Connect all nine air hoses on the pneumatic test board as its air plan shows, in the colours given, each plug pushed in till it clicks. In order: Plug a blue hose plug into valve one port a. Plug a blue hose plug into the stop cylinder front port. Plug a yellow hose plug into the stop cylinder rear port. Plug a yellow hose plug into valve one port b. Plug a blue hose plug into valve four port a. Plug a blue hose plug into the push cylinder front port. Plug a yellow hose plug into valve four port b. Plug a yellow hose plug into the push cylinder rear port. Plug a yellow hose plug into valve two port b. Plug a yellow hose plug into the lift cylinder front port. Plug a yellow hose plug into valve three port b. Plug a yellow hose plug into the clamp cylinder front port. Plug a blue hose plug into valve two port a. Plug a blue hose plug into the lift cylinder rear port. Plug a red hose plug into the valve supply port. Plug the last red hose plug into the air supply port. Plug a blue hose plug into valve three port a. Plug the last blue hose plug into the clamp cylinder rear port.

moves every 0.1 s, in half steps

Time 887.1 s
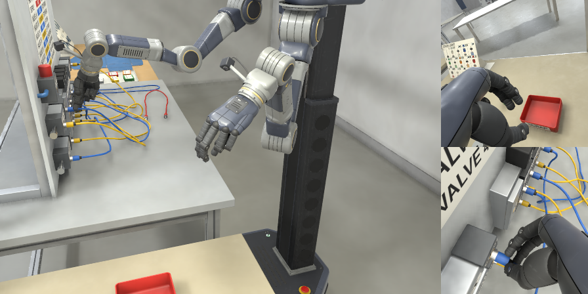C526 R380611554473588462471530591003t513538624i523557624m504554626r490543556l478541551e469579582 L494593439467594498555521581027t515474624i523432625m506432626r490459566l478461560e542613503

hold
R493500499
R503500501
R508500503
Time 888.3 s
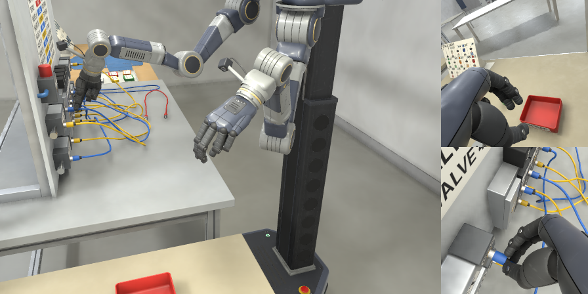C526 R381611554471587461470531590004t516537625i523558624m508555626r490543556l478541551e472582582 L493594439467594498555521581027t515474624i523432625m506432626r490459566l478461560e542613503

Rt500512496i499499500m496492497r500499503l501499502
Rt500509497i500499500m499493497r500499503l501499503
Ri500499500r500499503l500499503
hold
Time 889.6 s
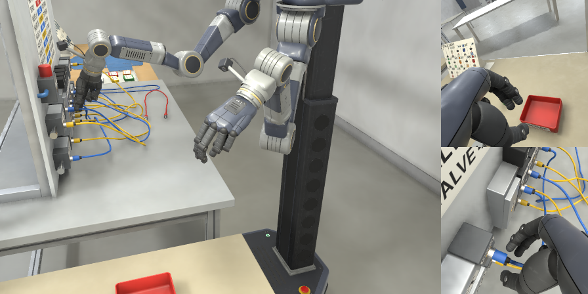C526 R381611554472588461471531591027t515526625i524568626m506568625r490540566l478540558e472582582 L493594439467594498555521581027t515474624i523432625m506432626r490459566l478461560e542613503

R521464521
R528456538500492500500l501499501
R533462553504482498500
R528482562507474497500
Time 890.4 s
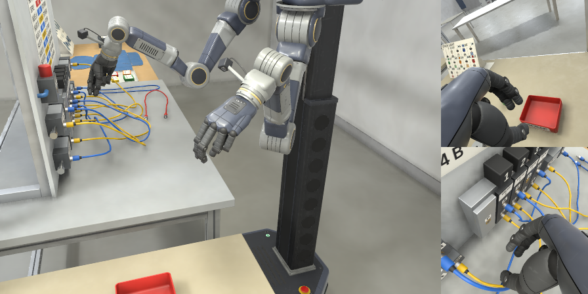C526 R392605575485591461444524579027t515526625i524568626m506568625r490540566l479539559e478596593 L493594439467594498555521581027t515474624i523432625m506432626r490459566l478461560e542613503

R523504575511464499500
R524502577509466500500
R523500580509466500500
R523500580510464502500
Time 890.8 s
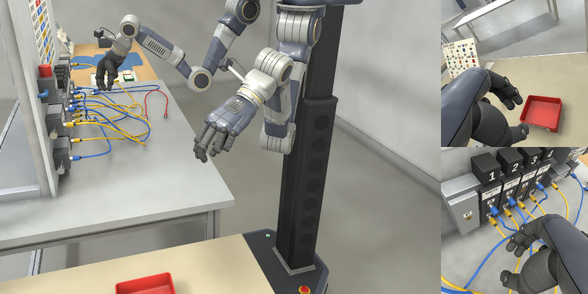C526 R397606592494594465425519563027t515526625i524568626m506568625r490540566l479539559e481602602 L493594439467594498555521581027t515474624i523432625m506432626r490459566l478461560e542613503

R526500580508464503500
R526500580508466503500
R526500580509466505500
R526500580509464505500
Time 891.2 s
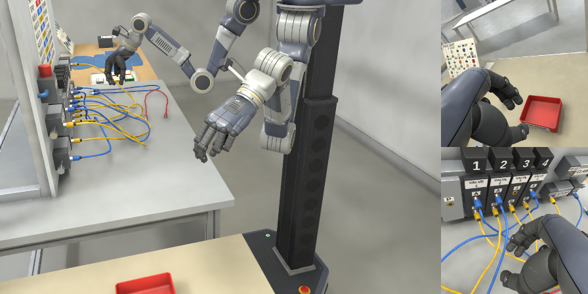C526 R402606609500596471410513542027t515526625i524568626m506568625r490540566l479539559e484606610 L493594439467594498555521581027t515474624i523432625m506432626r490459566l478461560e542613503

R526500580509464505500
R528502580509466505500
R527502578507466506500
R527510578507464506500
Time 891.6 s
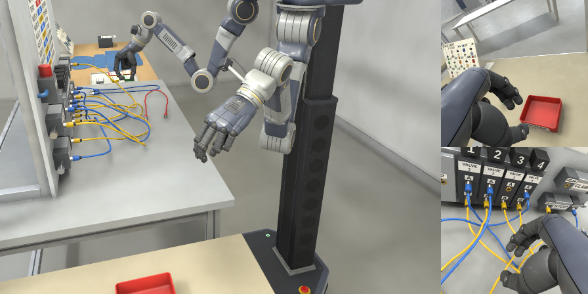C526 R408606626504597477402508517027t515526625i524568626m506568625r490540566l479539559e485607617 L493594439467594498555521581027t515474624i523432625m506432626r490459566l478461560e542613503

R524522577506464508500
R524542572506466508500
R524560566506468508500
R520576557505470506500
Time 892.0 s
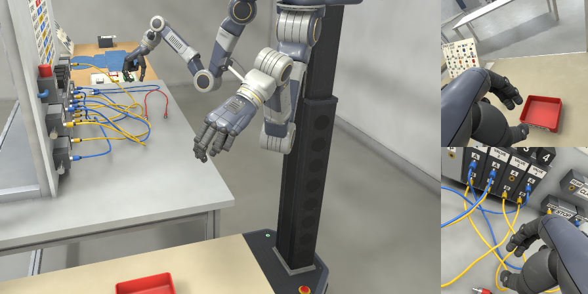C526 R413615642503598482400502492027t515526625i524568626m506568625r490540566l479539559e489610624 L493594439467594498555521581027t515474624i523432625m506432626r490459566l478461560e542613503

R517586547505472506500
R515588537503476507500
R512582532503480505500
R508556523502486504500
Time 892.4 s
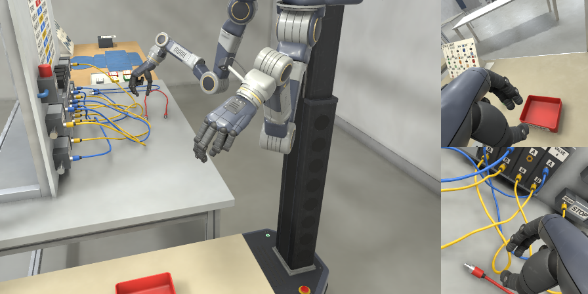C526 R416634651502599485404498473027t515526625i524568626m506568625r490540566l479539559e495612626 L493594439467594498555521581027t515474624i523432625m506432626r490459566l478461560e542613503

R505524511
hold
hold
hold
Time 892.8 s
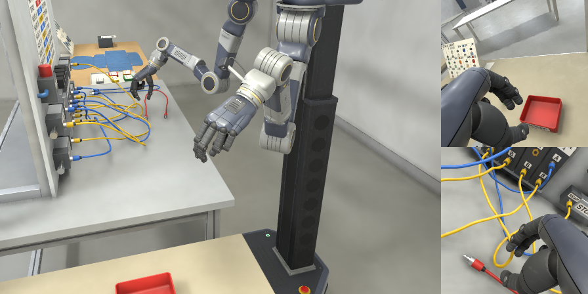C526 R416637653502599485404497471027t515526625i524568626m506568625r490540566l479539559e496612626 L493594439467594498555521581027t515474624i523432625m506432626r490459566l478461560e542613503

hold
hold
R502498499
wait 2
R503504497
R506522484500504500500
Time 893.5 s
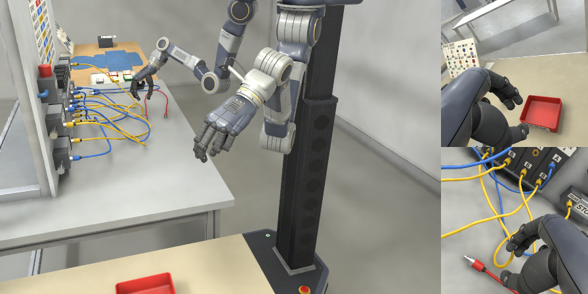C526 R416638652502599486404497471027t515526625i524568626m506568625r490540566l479539559e496612626 L493594439467594498555521581027t515474624i523432625m506432626r490459566l478461560e542613503

R513544470500506500500
R515554465500506500500
R512554468501506502500
R508548479
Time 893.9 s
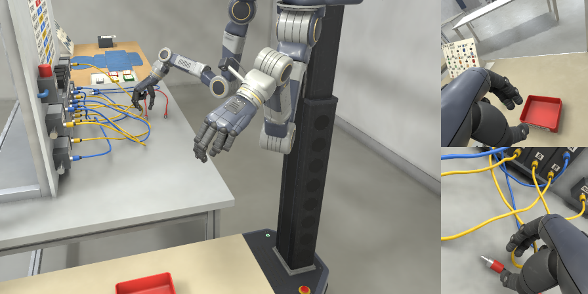C526 R419648645501599486403497475027t515526625i524568626m506568625r490540566l479539559e506615622 L493594439467594498555521581027t515474624i523432625m506432626r490459566l478461560e542613503

R505540491
R502530499
R503522501
R503510501
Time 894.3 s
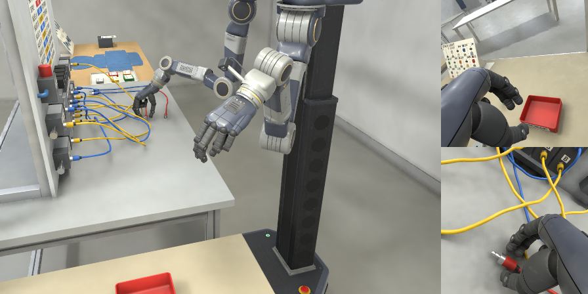C526 R419656644501599486403497475027t515526625i524568626m506568625r490540566l479539559e508616622 L493594439467594498555521581027t515474624i523432625m506432626r490459566l478461560e542613503

hold
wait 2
Rt500505500i500494500m500495500
hold
Rt500506500i500494500m500495500
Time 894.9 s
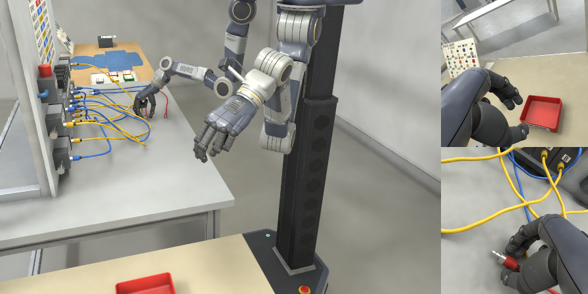C526 R419656644500599486403497475023t515527625i524565626m506566625r490540566l479539559e508616622 L493594439467594498555521581027t515474624i523432625m506432626r490459566l478461560e542613503

Rt500505500i500494500m500495500
Rt500505500i500494500m500495500
Rt500505500i500493500m500495500
Rt500500499i500499499m500495500
